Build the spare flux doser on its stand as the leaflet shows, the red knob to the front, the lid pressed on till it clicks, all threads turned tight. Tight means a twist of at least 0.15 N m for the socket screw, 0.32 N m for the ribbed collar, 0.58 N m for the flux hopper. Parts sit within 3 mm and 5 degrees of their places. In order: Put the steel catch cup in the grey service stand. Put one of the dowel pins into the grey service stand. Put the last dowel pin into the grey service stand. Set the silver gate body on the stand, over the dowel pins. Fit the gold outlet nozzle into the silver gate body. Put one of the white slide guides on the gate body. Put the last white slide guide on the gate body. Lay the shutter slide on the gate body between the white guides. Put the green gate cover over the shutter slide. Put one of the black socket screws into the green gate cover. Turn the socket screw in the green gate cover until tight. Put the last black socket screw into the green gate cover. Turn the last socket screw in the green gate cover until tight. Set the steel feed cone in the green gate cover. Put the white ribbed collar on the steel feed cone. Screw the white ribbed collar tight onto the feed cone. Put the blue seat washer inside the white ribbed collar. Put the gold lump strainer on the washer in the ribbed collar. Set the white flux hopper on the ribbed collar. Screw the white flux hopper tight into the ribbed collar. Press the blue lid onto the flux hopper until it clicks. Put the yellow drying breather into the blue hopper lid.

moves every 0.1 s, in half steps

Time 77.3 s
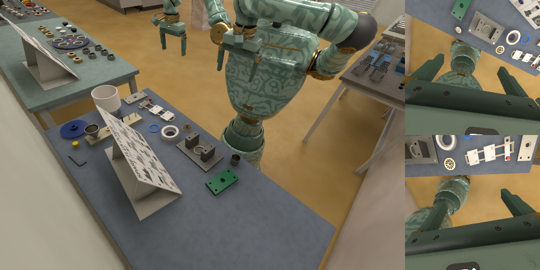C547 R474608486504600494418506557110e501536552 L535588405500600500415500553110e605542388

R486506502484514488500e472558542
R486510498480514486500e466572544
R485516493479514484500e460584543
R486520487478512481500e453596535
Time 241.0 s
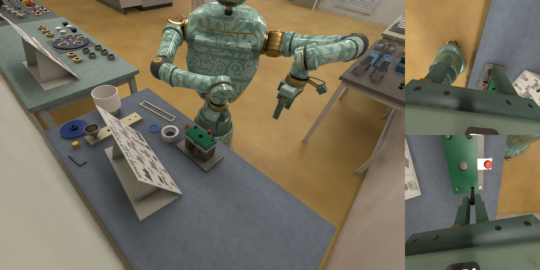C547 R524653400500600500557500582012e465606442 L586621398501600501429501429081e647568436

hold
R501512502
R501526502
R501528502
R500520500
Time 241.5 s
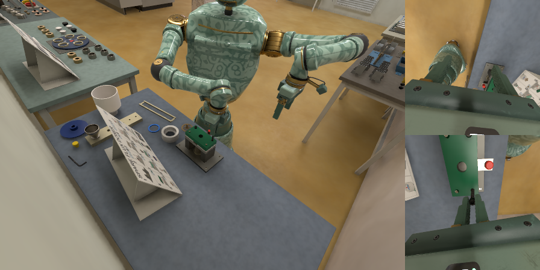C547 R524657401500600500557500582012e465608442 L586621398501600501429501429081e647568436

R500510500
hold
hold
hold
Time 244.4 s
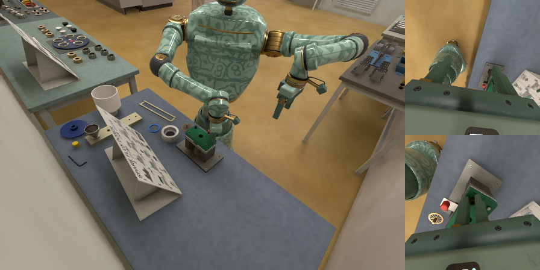C547 R524669401500600500491500400012e465602441 L586621398501600501429501429081e647568436

R501502502500616500500
R501502502500618500500
R501502502500618500500
R501502502500616500500
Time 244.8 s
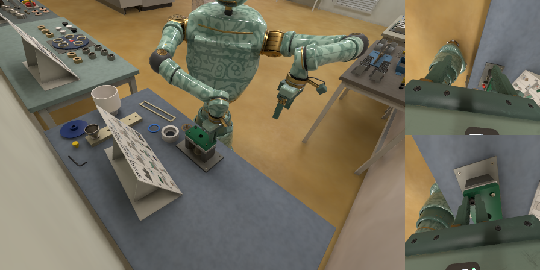C547 R524669401499600500420499440012e465598440 L586621398501600501429501429081e647568436

R501502502500616500500e510470497
R501502502500616500500
R501502502500616500500
R501502502500616500500
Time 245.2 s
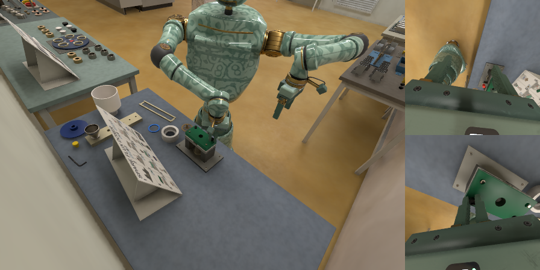C547 R524669401499600500400499508012e467592440 L586621398501600501429501429081e647568436

R501502502500616500500
R501502502500614500500
R501502502499606498500e513468500
R501502502499592498500
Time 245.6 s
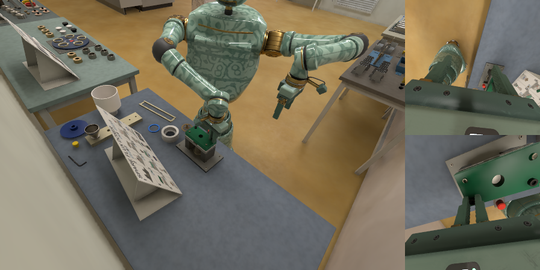C547 R524669401500600500443500582012e469586440 L586621398501600501429501429081e647568436

R501502502500556500500
hold
hold
hold
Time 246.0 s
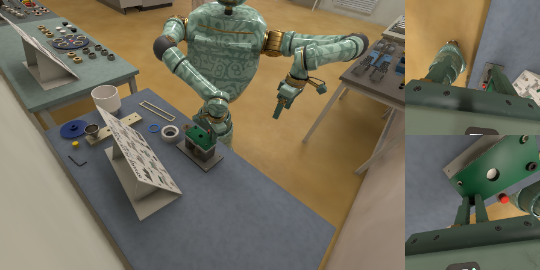C547 R524669401499600500457500590012e471584440 L586621398501600501429501429081e647568436

R501502502500500500512
hold
R500500500
hold
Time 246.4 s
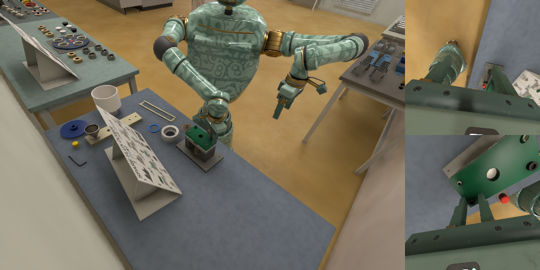C547 R524669401499600500457500590024e471584440 L586621398501600501429501429081e647568436

R500498500500478500500
R501498502500440500500
R500498500500410500500
R498498501500394500500
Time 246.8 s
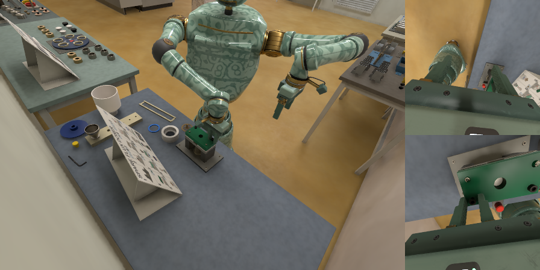C547 R524669401500600500422500562024e469587440 L586621398501600501429501429081e647568436

R500498500500386500500
R501498502500384500500
R501498502500386500500
R501498502500386500500
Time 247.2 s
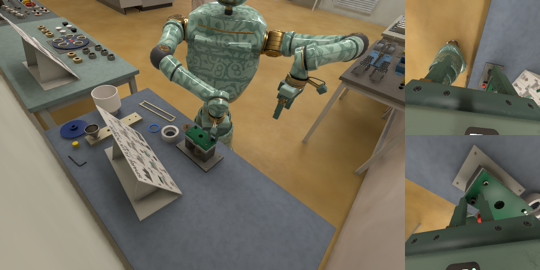C547 R524669401500600500401500484024e467593440 L586621398501600501429501429081e647568436

R500498500500386500500
R500498500500386500500
R500498500500384500500e495518504
R501496502498384501500
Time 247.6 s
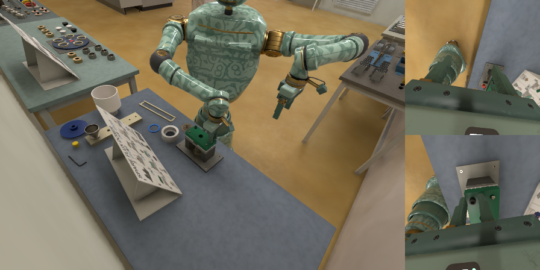C547 R524668401500600501445500416024e466598441 L586621398501600501429501429081e647568436

R501498502498384501500
R498498501500384500500
R498498501500386500500
R500496500500386500500
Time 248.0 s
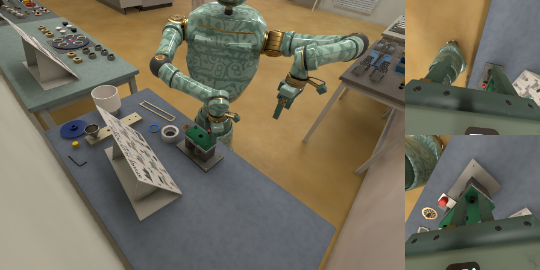C547 R524668401500600500515500401024e465603441 L586621398501600501429501429081e647568436

R501498502500386500500
R501498502500386500500
R501498502498384501500
R501498502498384501500
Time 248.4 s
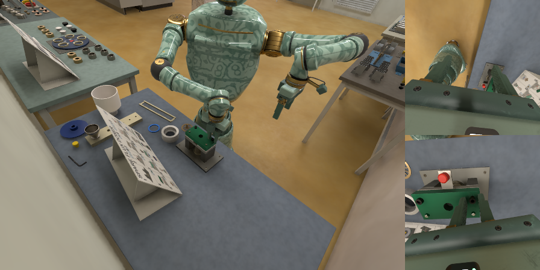C547 R524667401499600500583501444024e465608442 L586621398501600501429501429081e647568436

R500498500500384500500
R500498500500386500500
R500498500500386500500
R501498502500384500500
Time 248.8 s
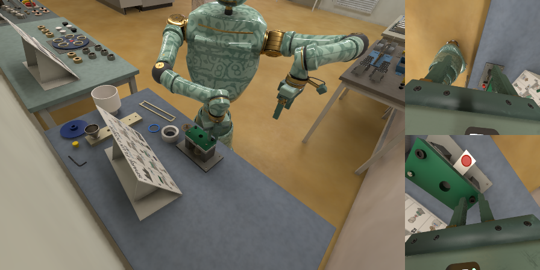C547 R524667401499600500594501533024e466612443 L586621398501600501429501429081e647568436

R501496502499388498500
R501498502499400498500
R498498501500428500476
R500500500500466500500
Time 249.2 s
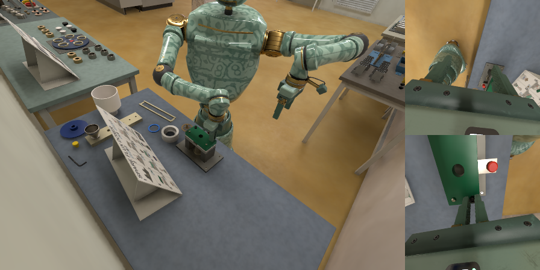C547 R524667401500600500557500582011e466615444 L586621398501600501429501429081e647568436

hold
R501498502500500500500
R501498502500522500500
R501498502500558500500
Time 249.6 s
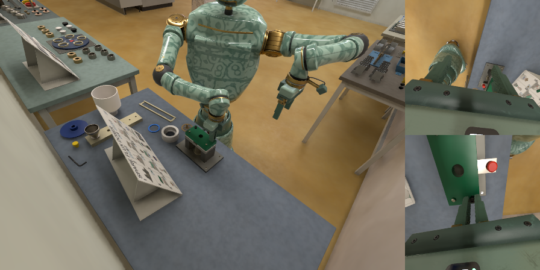C547 R524667401500600500565500576010e466615444 L586621397501600501429501429081e647568436

R501498502500590500500
R501498502500608500500
R500498500500614500500
R500498500500614500500
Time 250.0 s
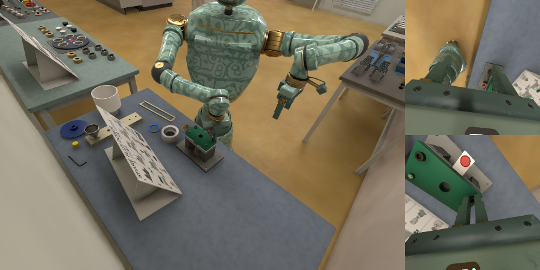C547 R524667401500600500600500509010e465612443 L586621398501600501429501429081e647568436

R500498500500614500500
R500498500500616500500
R500498500500616500500
R500498500500616500500
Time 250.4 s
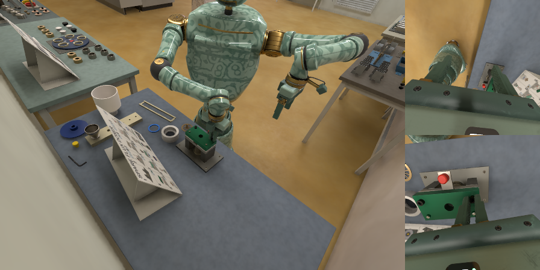C547 R524667401500600500574500433010e465607442 L586621398501600501429501429081e647568436

R500498500500614500500e500470494
R501498502500616500500
R501498502500616500500
R501498502502614499500
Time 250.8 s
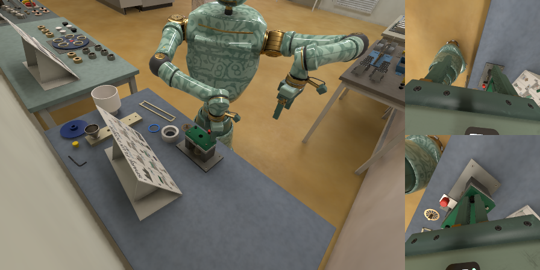C547 R524667401500600500511500401010e464602441 L586621398501600501429501429081e647568436

R501498502500614500500
R501498502500614500500
R501498502502614499500
R501498502502616499500
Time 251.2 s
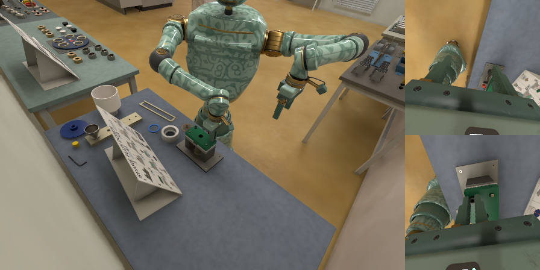C547 R524667401500600500435500424010e465597441 L586621398501600501429501429081e647568436

R501498502500616500500
R501498502500616500500e508466498
R501498502500616500500
R501498502500616500500
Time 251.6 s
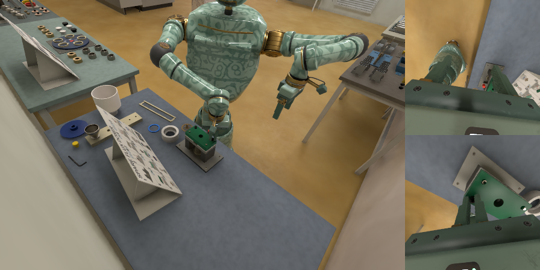C547 R524667401499600500400499508010e467591440 L586621398501600501429501429081e647568436

R501498502500616500500
R501498502500616500500
R501498502500608500500
R501498502500600500500
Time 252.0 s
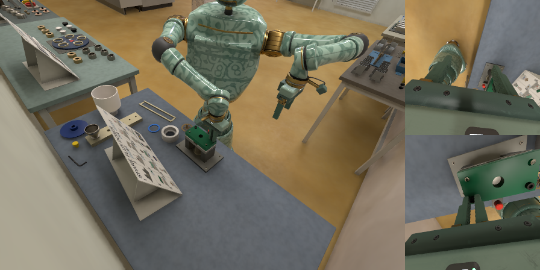C547 R524667401499600500430499572010e469585440 L586621398501600501429501429081e647568436

R501498502500572500500
R503498501500536500500
hold
hold
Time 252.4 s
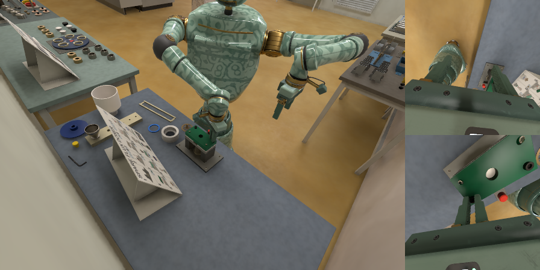C547 R524667401499600500457499591010e471583440 L586621398501600501429501429081e647568436

R501498502499498498513
hold
R500498500
hold
R500500500500494500500
